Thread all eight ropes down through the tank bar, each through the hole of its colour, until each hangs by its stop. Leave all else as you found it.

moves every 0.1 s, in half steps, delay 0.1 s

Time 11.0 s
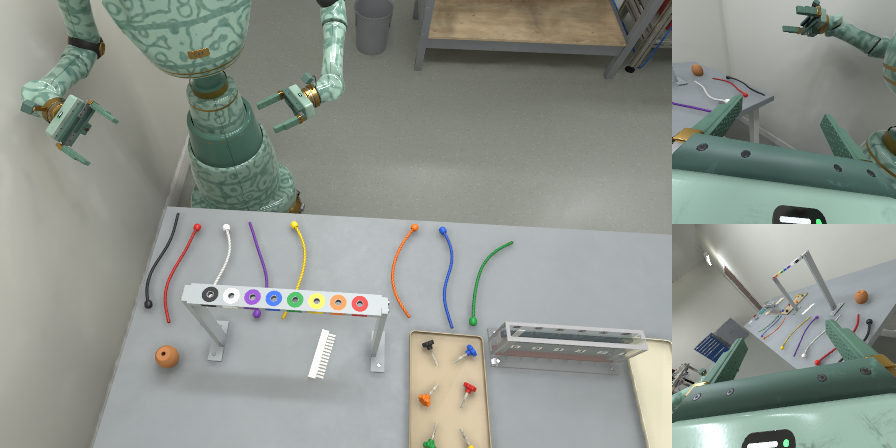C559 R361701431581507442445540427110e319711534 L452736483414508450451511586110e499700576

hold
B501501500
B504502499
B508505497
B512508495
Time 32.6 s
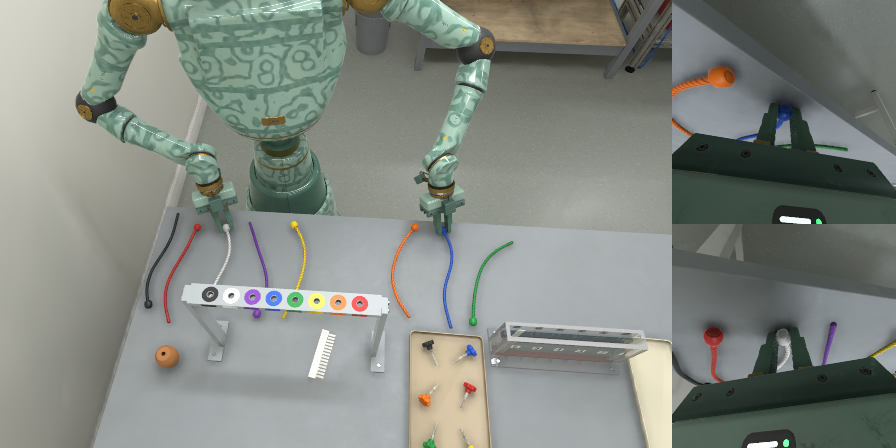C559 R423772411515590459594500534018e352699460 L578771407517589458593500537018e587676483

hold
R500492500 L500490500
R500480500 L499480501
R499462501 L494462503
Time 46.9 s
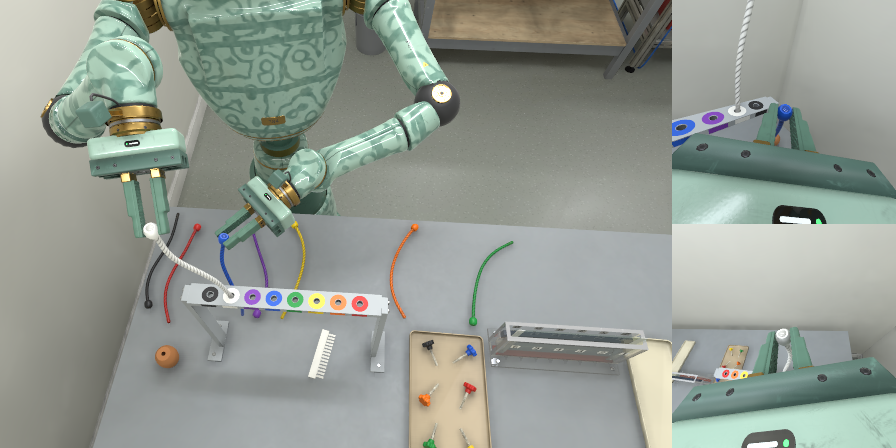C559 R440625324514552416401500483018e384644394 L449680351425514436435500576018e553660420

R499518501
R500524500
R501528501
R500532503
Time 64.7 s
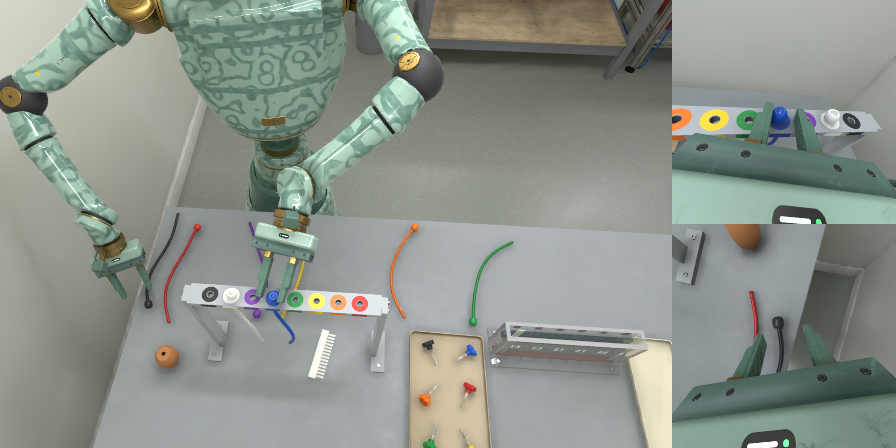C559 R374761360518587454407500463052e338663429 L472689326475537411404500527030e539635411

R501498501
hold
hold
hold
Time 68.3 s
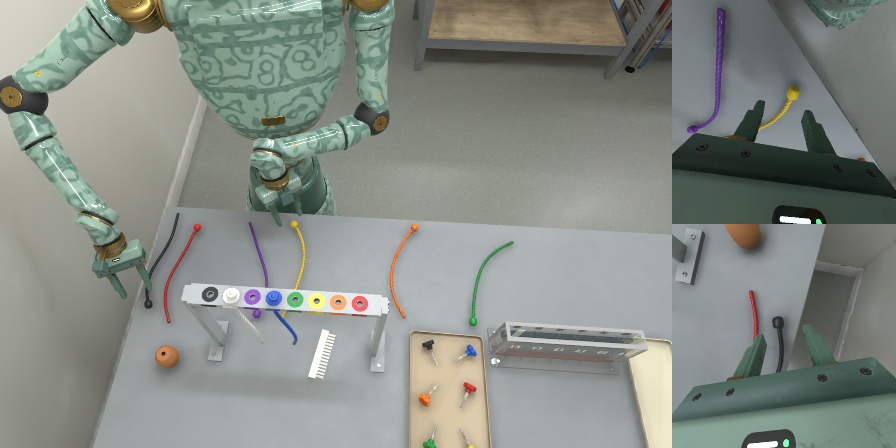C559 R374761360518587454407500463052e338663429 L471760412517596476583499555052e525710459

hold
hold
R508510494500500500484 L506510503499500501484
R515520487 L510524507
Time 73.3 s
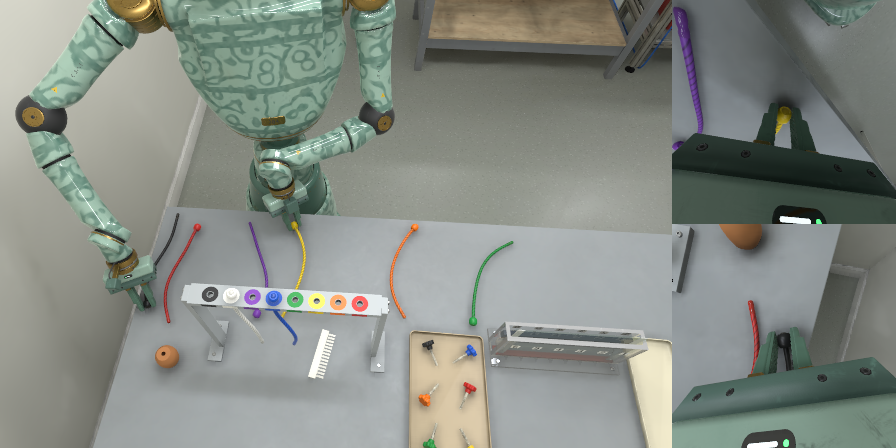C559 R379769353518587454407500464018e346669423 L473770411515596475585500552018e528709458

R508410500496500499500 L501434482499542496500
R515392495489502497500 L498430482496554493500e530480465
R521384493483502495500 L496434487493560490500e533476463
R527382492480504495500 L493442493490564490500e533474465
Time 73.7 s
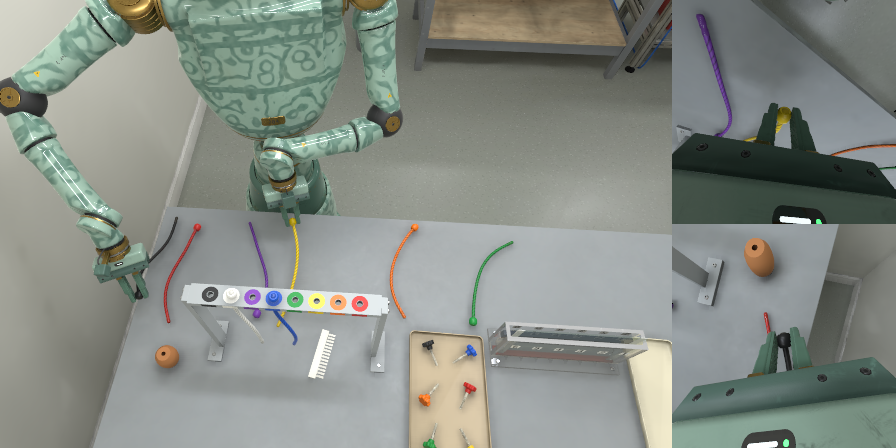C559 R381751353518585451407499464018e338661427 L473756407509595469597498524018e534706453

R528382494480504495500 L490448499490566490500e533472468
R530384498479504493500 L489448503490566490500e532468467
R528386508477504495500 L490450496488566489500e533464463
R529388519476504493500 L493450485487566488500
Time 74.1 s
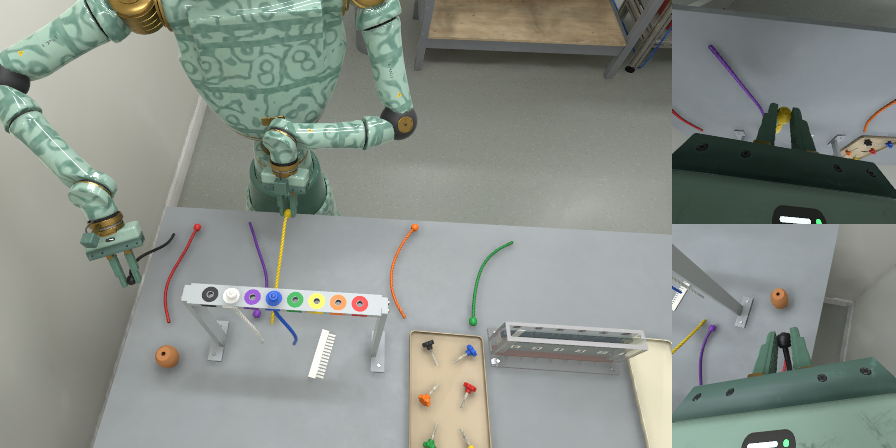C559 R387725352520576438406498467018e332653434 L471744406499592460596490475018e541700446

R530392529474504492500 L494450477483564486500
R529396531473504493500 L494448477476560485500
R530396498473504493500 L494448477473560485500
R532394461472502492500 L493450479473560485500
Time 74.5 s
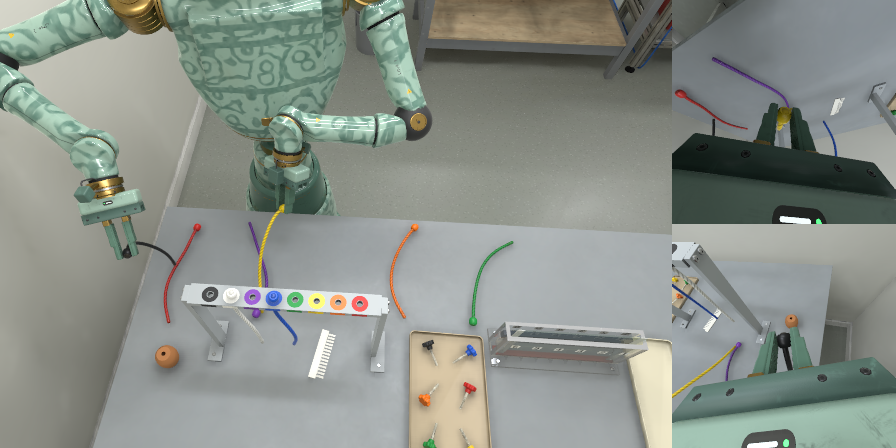C559 R393702357520562424404496471018e327647441 L469733402487586451573474436018e548691438

R539394446472502492500 L491452475471560484500e529444467
R543392447472504492500 L488452475471560484500
R546388455472504492500 L487454476474560483500
R549386464472504492500 L485456475471560484500
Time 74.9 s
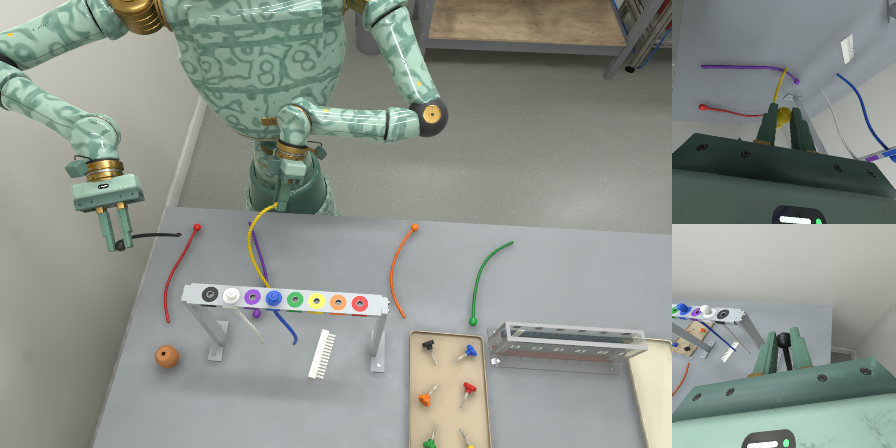C559 R401679348522544413404496474018e330647436 L467722397473577442534452419018e554680431

R550386471472504492500 L485456469464554479500
R552388478472504492500e532496450 L484460468459546477500
R549388486472504492500e529490453 L481462465456544477500
R548386493470502493500 L480462464454544475500
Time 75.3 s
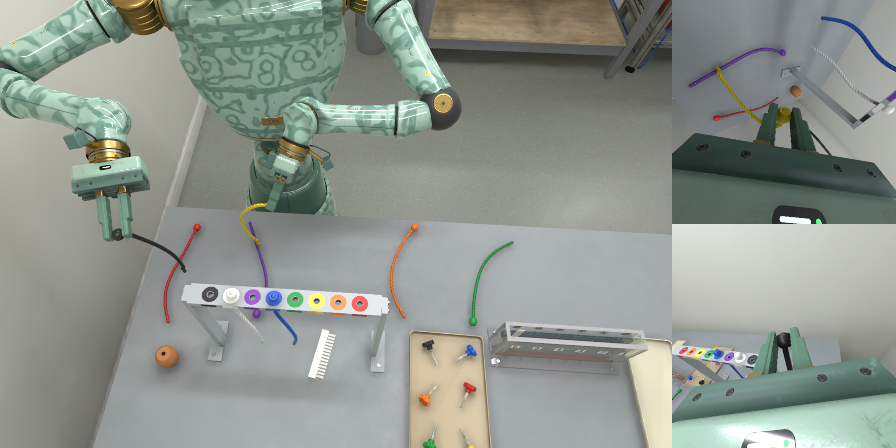C559 R412655341521524405403496478018e336647425 L464713390461568437492430429018e557670426

R545388502470502493500 L477462464454544475500e497454477
R541390506472504492500 L475464462453544477500e495452479
R537394511474504492500 L474466461454544475500
R536402509476502493500 L474466461454544475500
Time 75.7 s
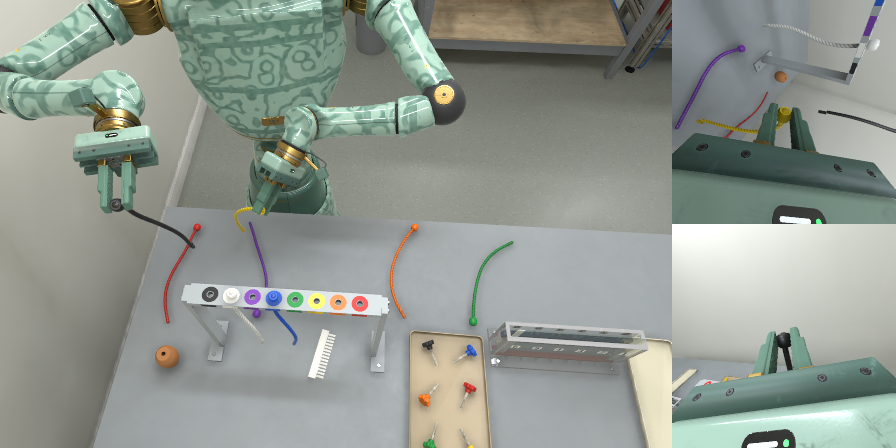C559 R421630340519502402402497481018e344645415 L459705382451553431459416465018e556660422

R535408484477502495500 L474464461454542475500
R536416454482502496500 L472464459453538474500
R536426440484502496500 L474464455450532471500
R531438439487500496500 L474462455446526470500
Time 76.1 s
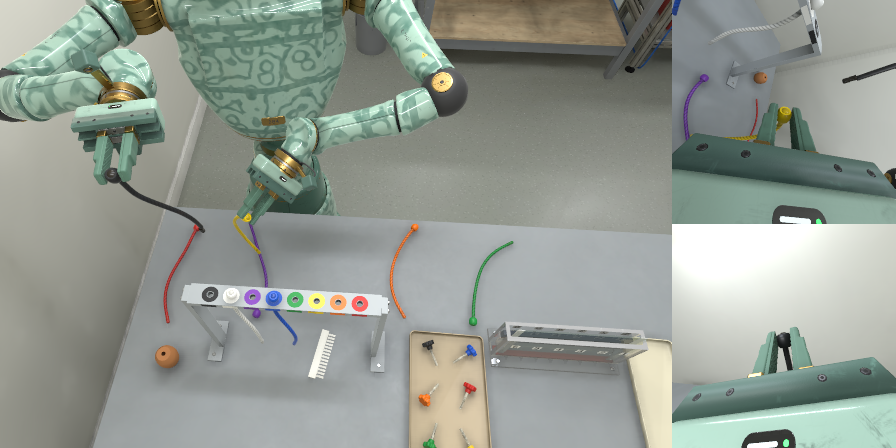C559 R429610337517486402401498483018e354641407 L453698373439540432438422511018e554650418

R526450444489500497500 L474460455444524471500e467464482
R520458453490500499500 L471458455444524471500
R518466461491500497500 L471460455443524470500
R514474471494500497500 L472462454446522470500
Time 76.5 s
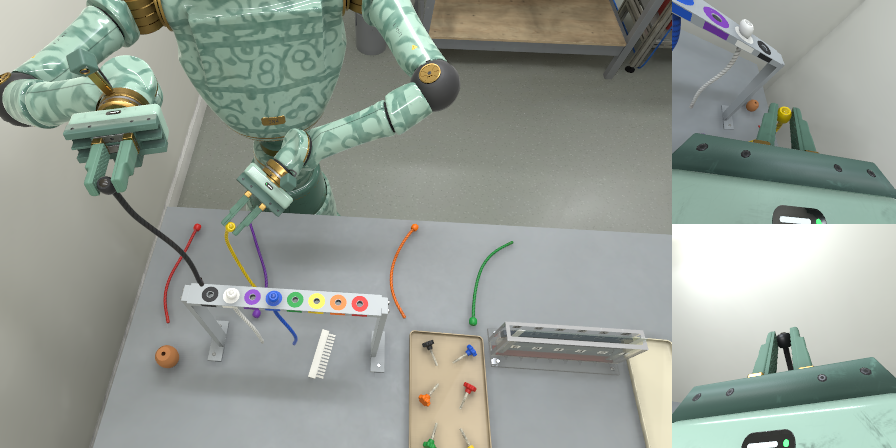C559 R435598324516478404401499484018e364637400 L447689363433527431429452551018e547642414

R508484480 L475464459450520474500
R505490489497500500500 L478468468456518477500
L484478479469512484500
L491486486481506490500
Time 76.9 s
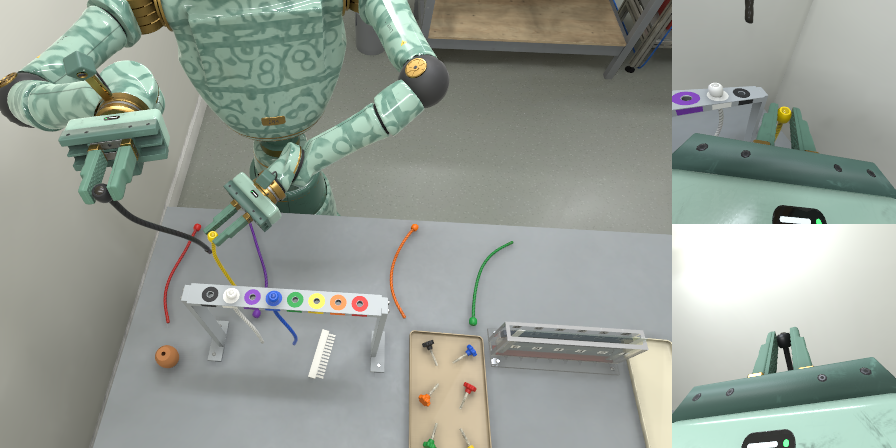C559 R437594319515474405401500484018e368636398 L441682354427516434432491573018e541638411

L496492493
L499496499
hold
hold
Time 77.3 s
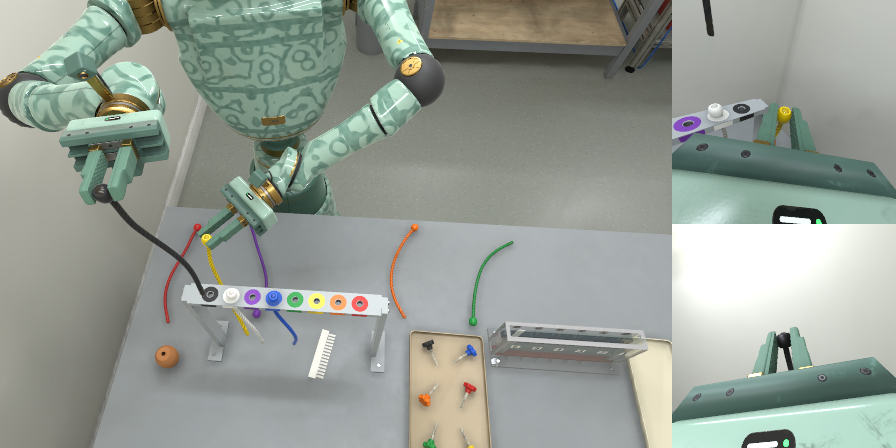C559 R437594319516474405401500484018e368636398 L440680351426514435434500575018e539637411

hold
hold
R499498501
hold
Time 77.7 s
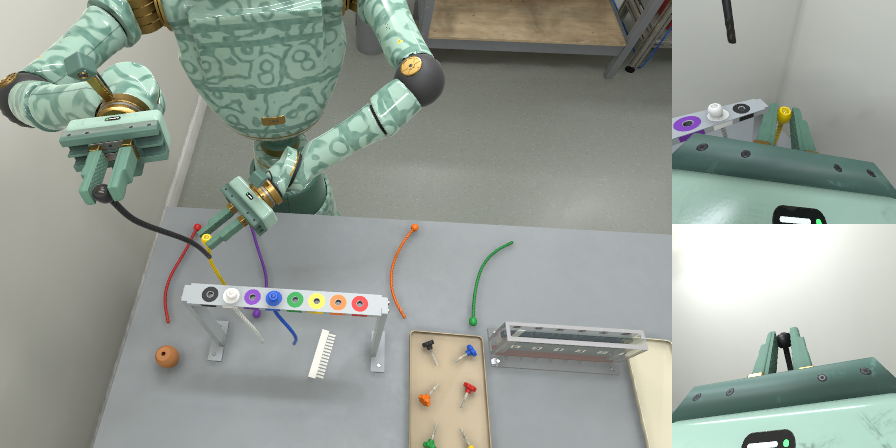C559 R437594319516474405401500484018e368636398 L440680351426514435434500575018e539637411

R500496503
hold
hold
hold
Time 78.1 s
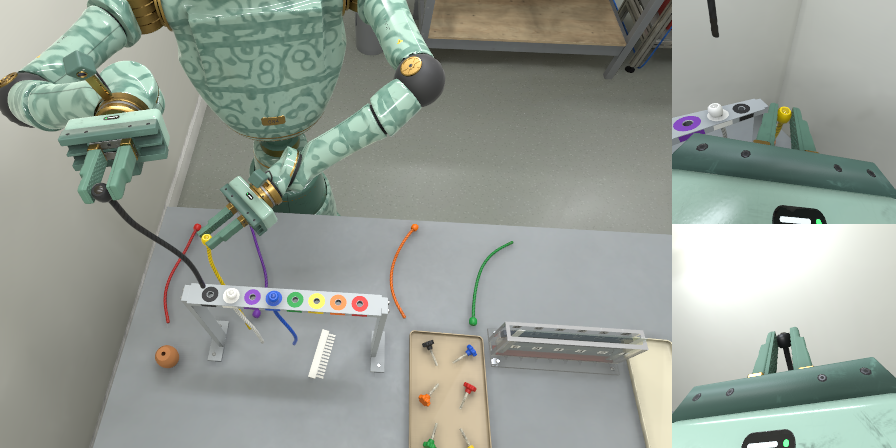C559 R437594319516474405401500484018e368636398 L440680351426514435434500575018e540637411

hold
hold
hold
hold
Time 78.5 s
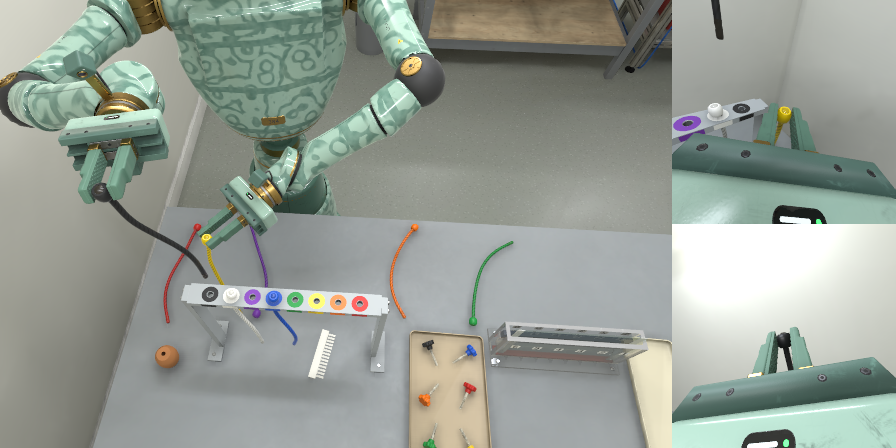C559 R437594319516474405401500484018e368636398 L440680351426514435434500575018e540637411

hold
hold
hold
hold
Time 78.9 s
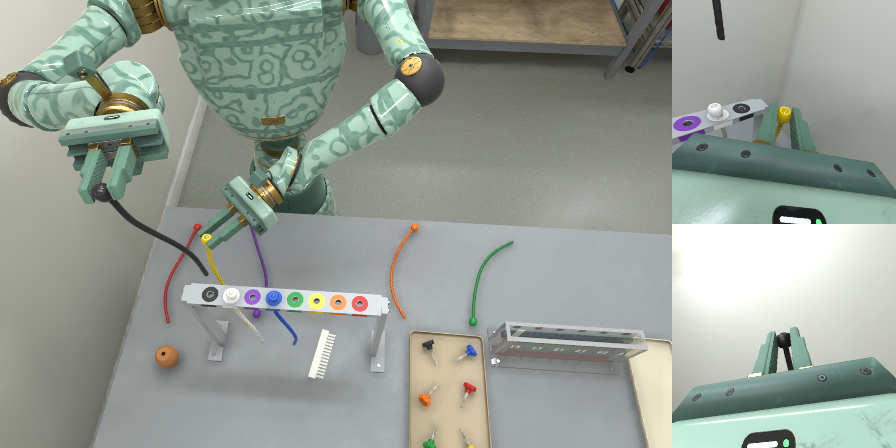C559 R437594319516474405401500484018e368636398 L440680351426514435434500575018e540637411

hold
hold
hold
hold
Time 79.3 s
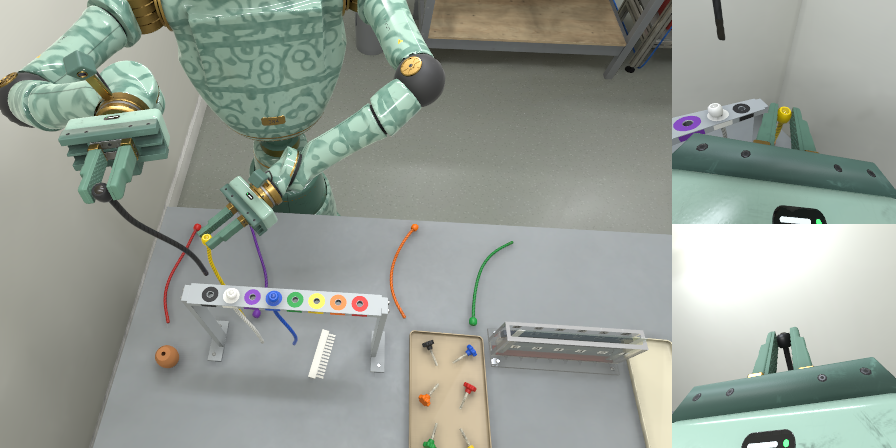C559 R437594319516474405401500484018e368636398 L440680351426514435434500575018e540637411

hold
hold
hold
hold
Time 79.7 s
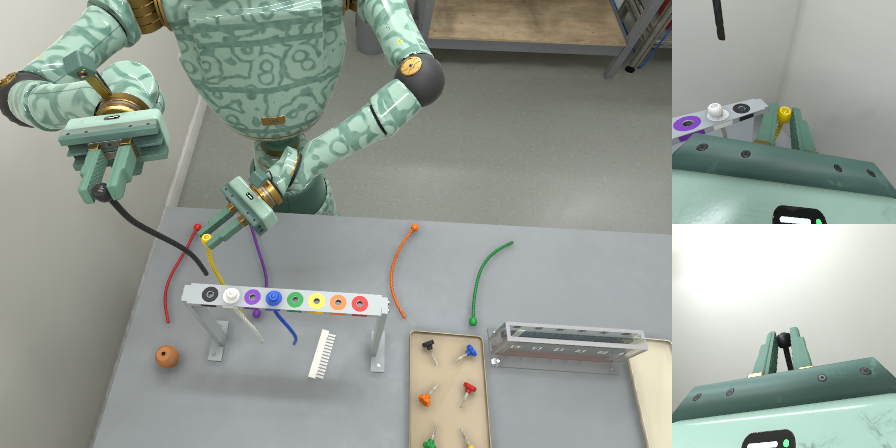C559 R437594319516474405401500484018e368636398 L440680352426514435434500575018e540637411

R499502501
R499504501
R497508503
R496512504
R493516504
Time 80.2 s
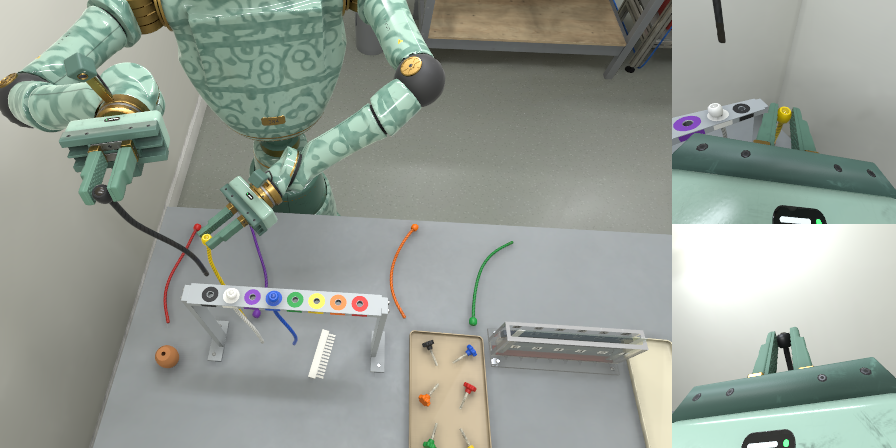C559 R437595319516474405401500484018e368636399 L440680351426514435434500575018e540637411

R493522504
R492526506
R490530504
R490532504
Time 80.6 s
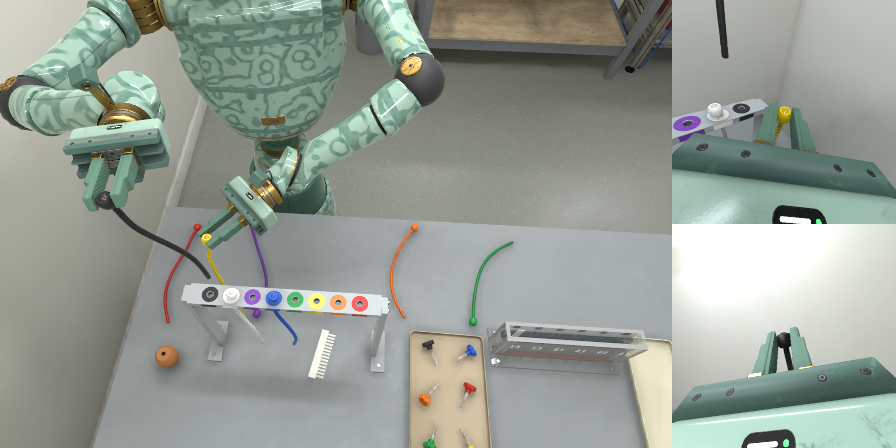C559 R435601320516474405401500484018e365640400 L440680351426514435434500575018e540637411

R489530506
R492528506
R493522504
R494518503
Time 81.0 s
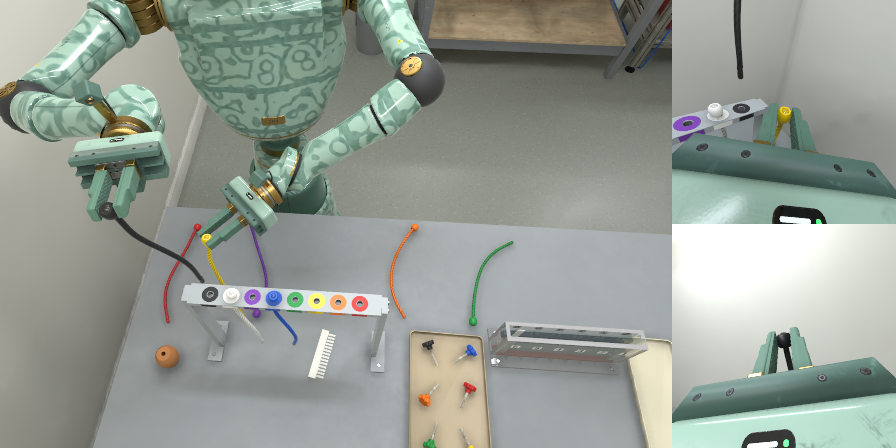C559 R433607321516474405401500484018e363643401 L440680352426514435434500575018e540637411

R494514503
R497510503
R499506501
hold
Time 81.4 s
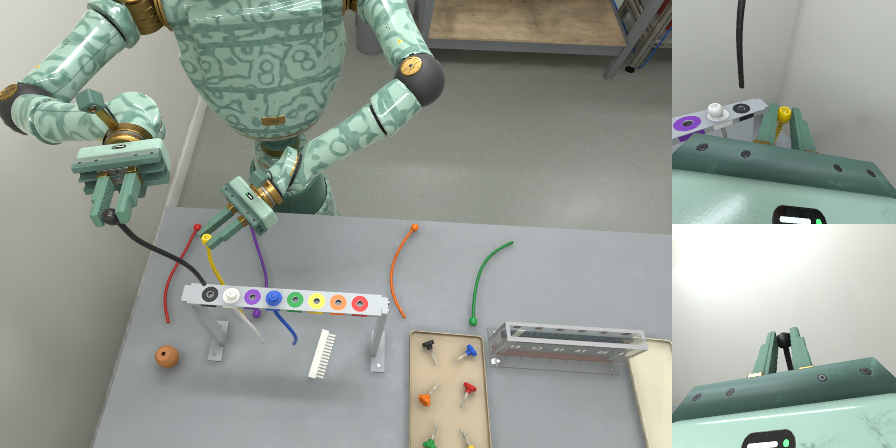C559 R432610321516474405401500484018e361645402 L440680351426514435434500575018e540637411

hold
hold
R500502503
R500506506
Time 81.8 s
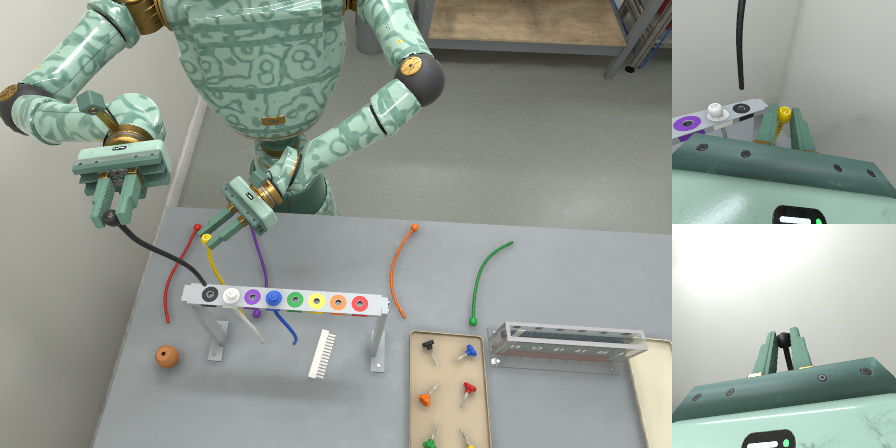C559 R432611321516474405401500484018e361645402 L440680352426514435434500575018e540637411

R502510507
R503510506
R501510504
R501510504
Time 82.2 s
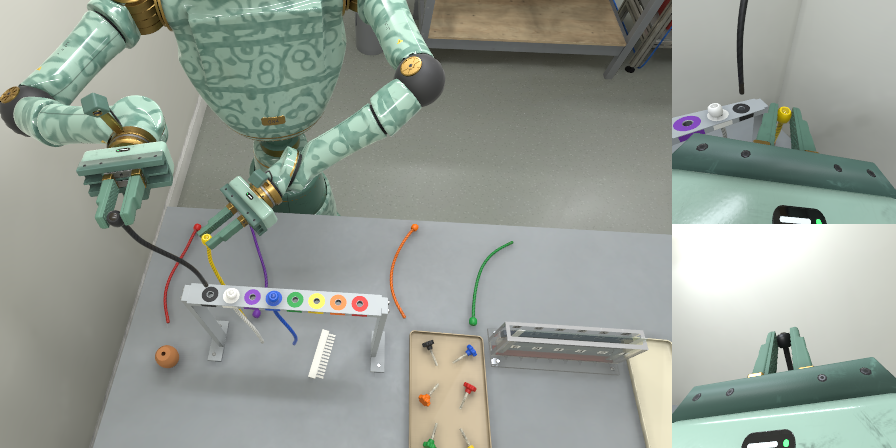C559 R433613322516474405401500484018e361647403 L440680352426514435434500575018e540637411

R501510504
R501510504
R499504501
R497500497
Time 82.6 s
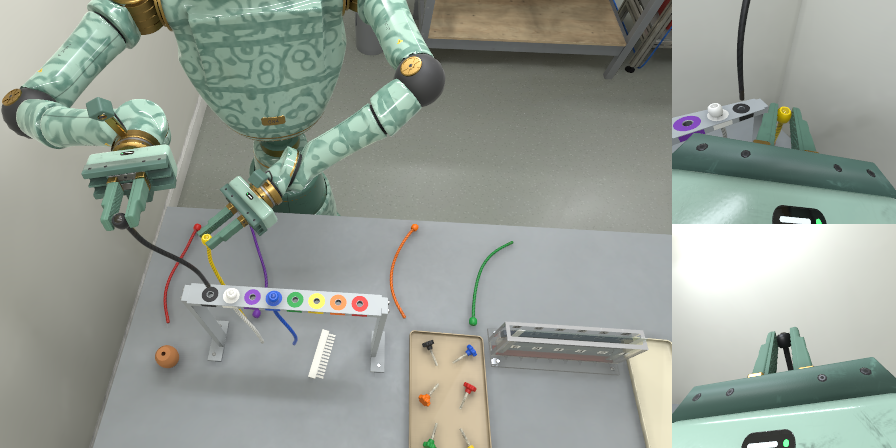C559 R433615323516474405401500484018e361648403 L440680352426514435434500575018e540637411

R497500497
R497500497
hold
hold
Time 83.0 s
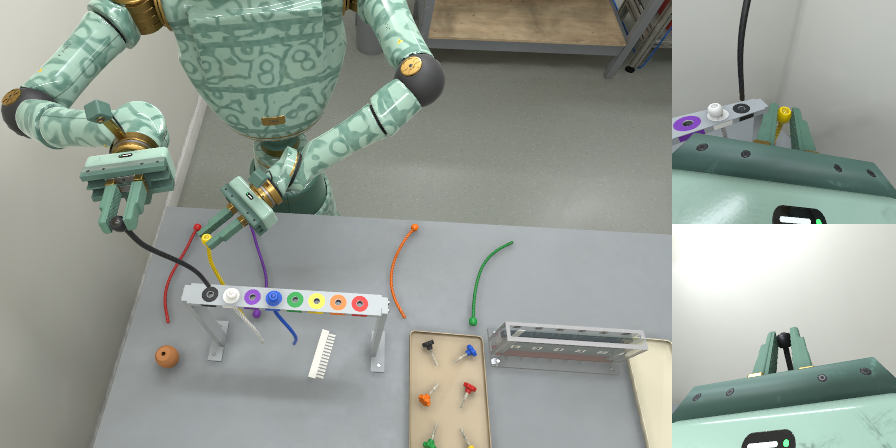C559 R432615322516474405401500484018e361648403 L440680352426514435434500575018e540637411

hold
hold
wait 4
R500504500
R500510500
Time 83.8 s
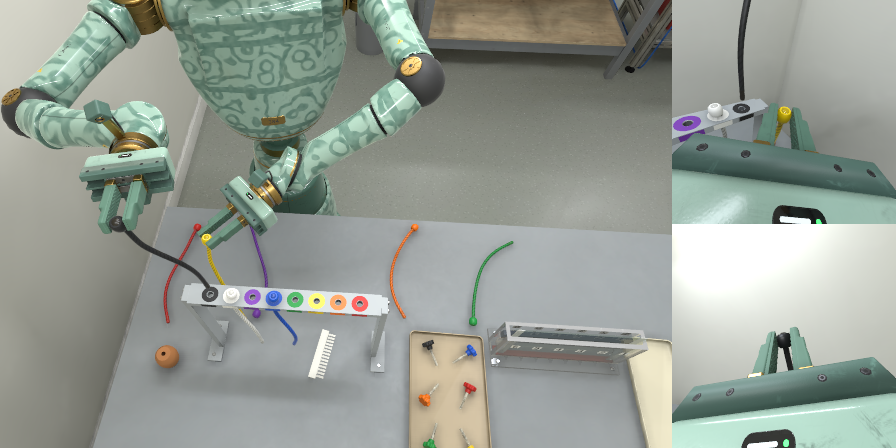C559 R432615322516474405401500484018e361648403 L440680352426514435434500575018e540637411

R501512499
R501512499
R500510500
R500508500
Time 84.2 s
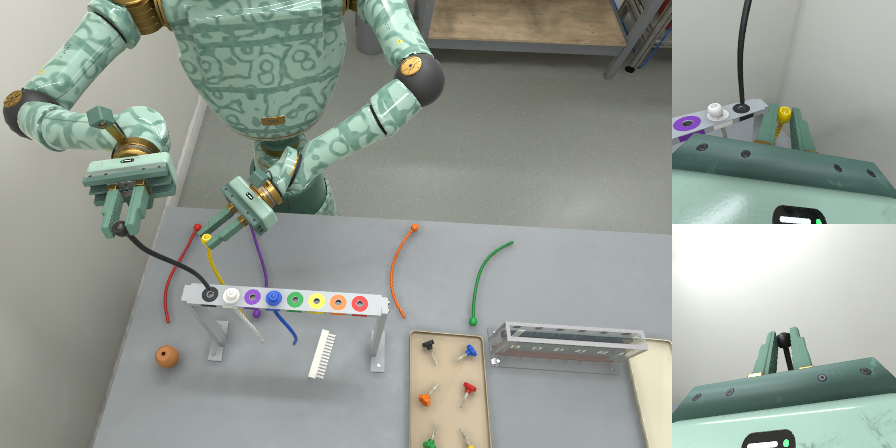C559 R432618321516474405401500484018e361650403 L440680351426514435434500575018e540637411

R499506499
R497506497
R497504497
R499504496
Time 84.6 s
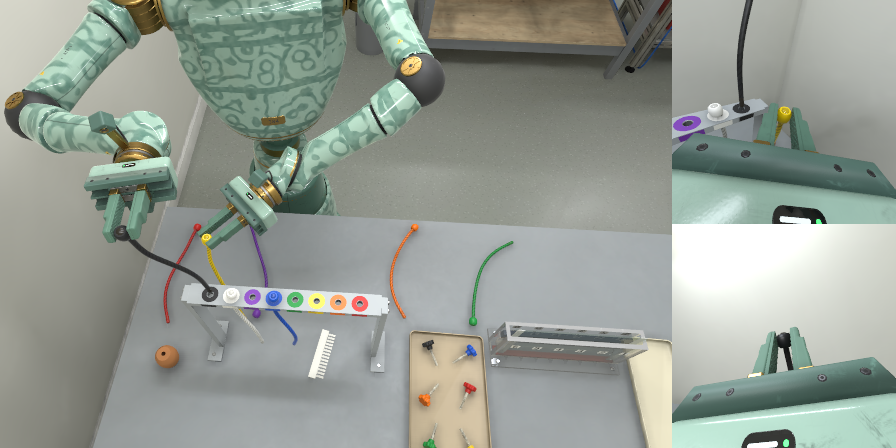C559 R432620321516474405401500484018e361650404 L440680352426514435434500575018e540637411

R499504496
R497504497
R497504497
R497504497
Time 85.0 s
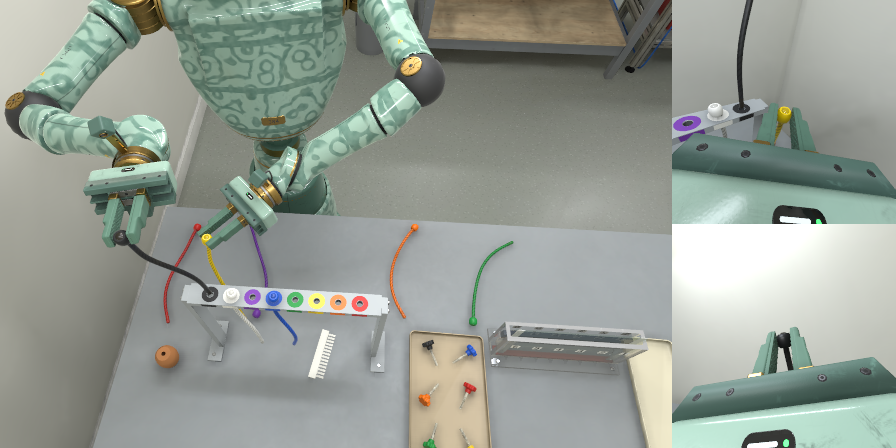C559 R431621320516474405401500484018e360651404 L440680351426514435434500575018e540637411

R499504499
R499504499e497494500
R499506501
R500506503
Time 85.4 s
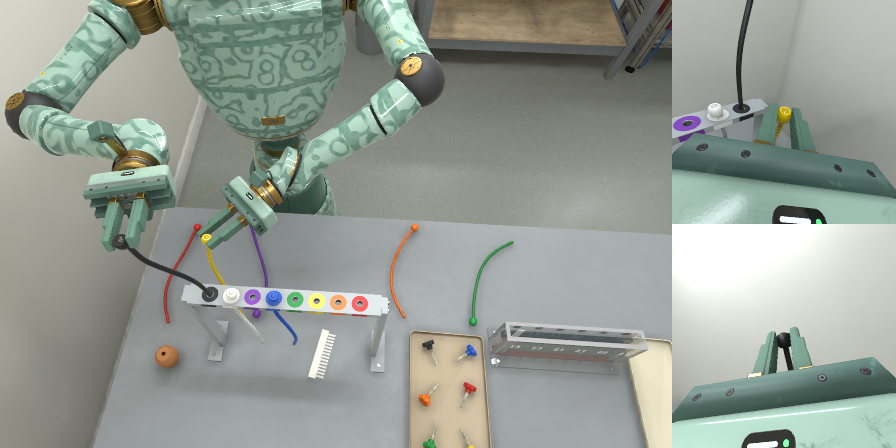C559 R431622319516474405401500484018e360651404 L440680351426514435434500575018e540637411

R501510504
R501512504
R500518503
R499524501
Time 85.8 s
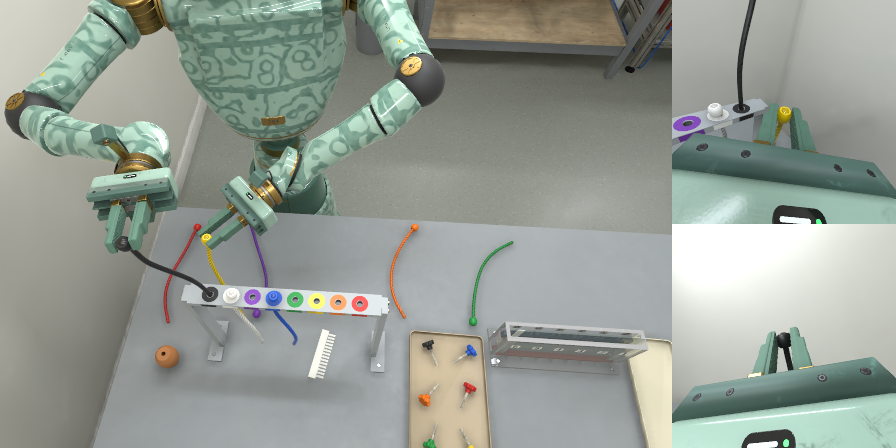C559 R431624319516474405401500484018e360652404 L440680352426514435434500575018e540637411

R500530500
R500532500
R501528501
R500522503
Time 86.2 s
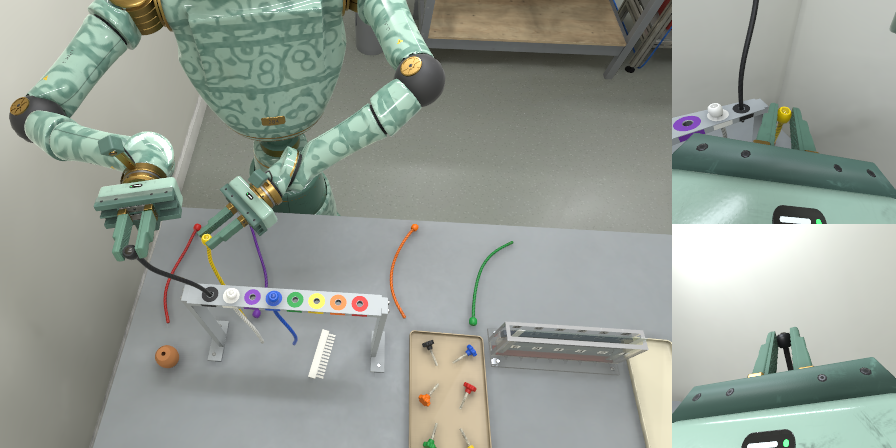C559 R431630319516474405401500484018e360655405 L440680351426514435434500575018e540637411

R500514503
R500508500
hold
R501500501
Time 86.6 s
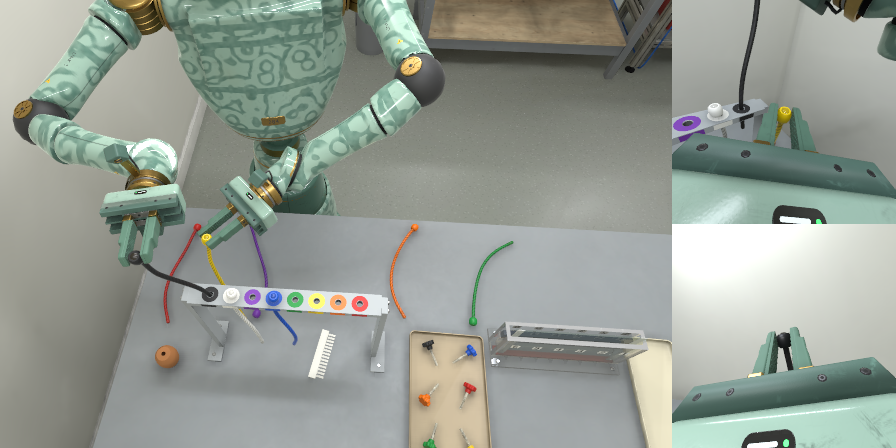C559 R431634319516474405401500484018e360657406 L440680352426514435434500575018e540637411

hold
hold
R503510503503500500500 L517494503
R506524506506500500500 L538490504501496499500
R514548508508500500500 L572484503504490496500e550460517
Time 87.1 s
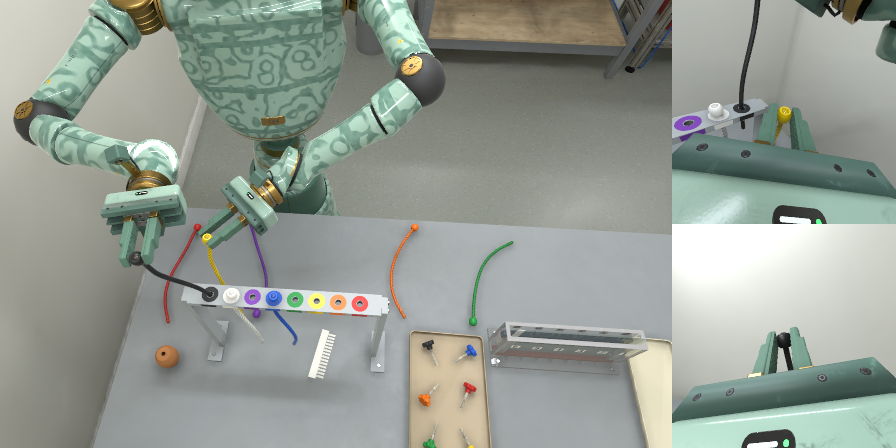C559 R431635319516475404401500484018e360657406 L441680352426514434434500575018e541637411

R520570511511502503500 L602478504506486494500e567446528
R526590514514502503500 L613474504507486496500e577450538
R530600515517502503500e514524500 L612470505507484496500e574450544
R529606514520504502500e526538502 L602462504507484496500e563442547
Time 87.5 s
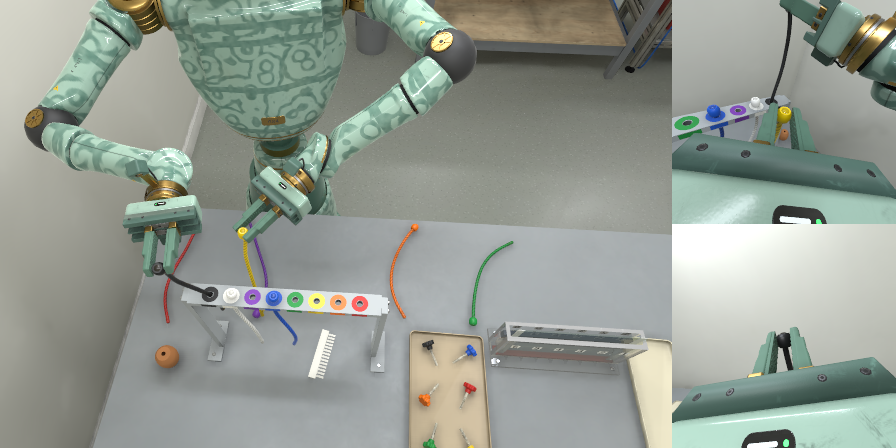C559 R435650321515483403401500485018e362663406 L461675353432518429427499569018e554628417

R529602514520504502500 L589448500506484494500
R524598515517502503500 L574436499507484493500
R517584514513502501500 L559422496508482494500e525424549
R510572513 L545408494507482496500e504412548
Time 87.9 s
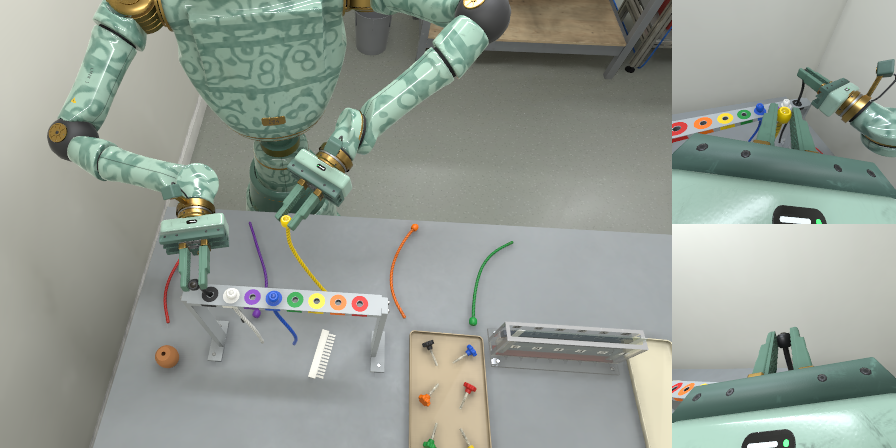C559 R441672324513497401401500487018e368672407 L480665353442524422420499560018e565614428

R504556513503500500500 L532396492506482494500e488402550
R500536508 L525390488506482494500e473398551
R499522504500500500512 L524390484507482493500e460400553
R500510503 L525392474506482494500e453412549
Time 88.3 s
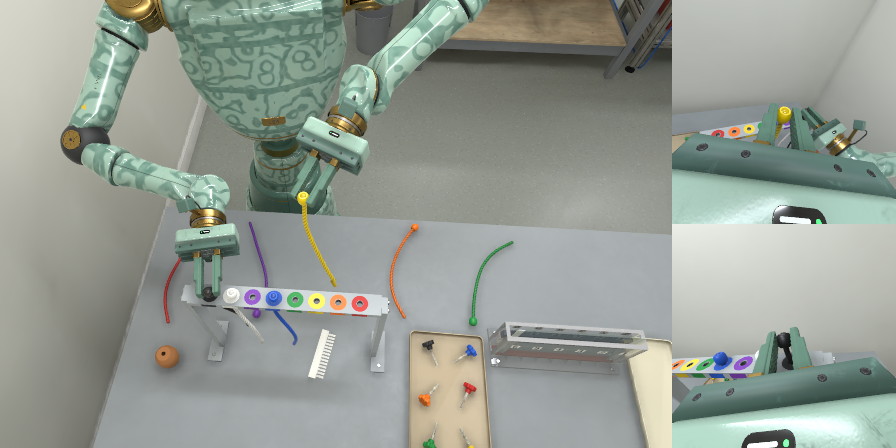C559 R443685326513500401401500487018e370677410 L488643352453530417413498549018e564595438

R500502503 L525398463507482496500e441422544
L527404449507482496500e426432531
L527414440504484496500e414442520
L520432450503488497500e435464507
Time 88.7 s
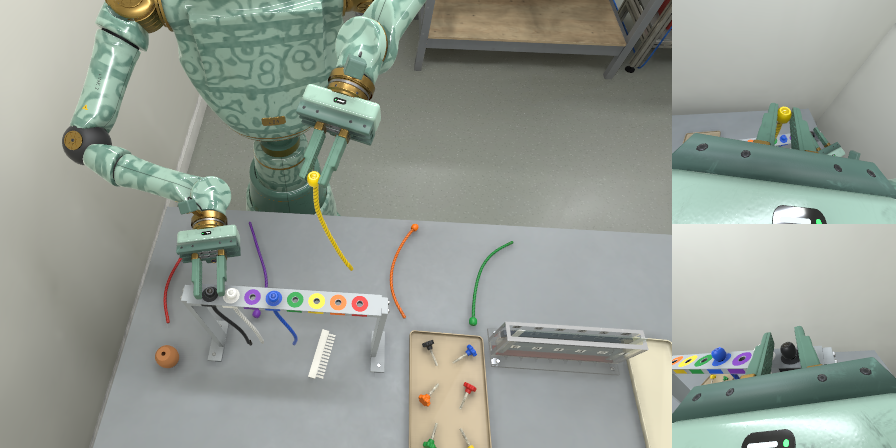C559 R443686327513500401401500487030e370678410 L494622344465536414407499537018e552578447

L512456467501492499500e469488498
L508480486e491500494
L504496496500498500500e501504496
hold
